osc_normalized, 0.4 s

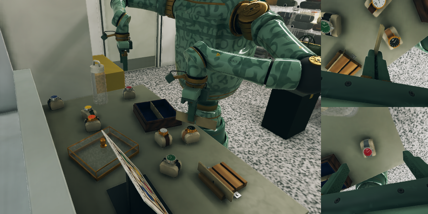R 367 -242 176, -1 -1 -100, -28 -96 1, 110. L 344 277 142, -1 0 -100, -85 -52 1, 3. Base. Camera 783 761 539, -47 -73 -49, -85 52 3

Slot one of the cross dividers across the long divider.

[0.000, 0.000, 0.000, 0.000, 0.000, 0.000, -1.00, 0.005, -0.576, -0.014, 0.015, -0.003, 0.479, 1.00, 0.000, 0.000, 0.000]
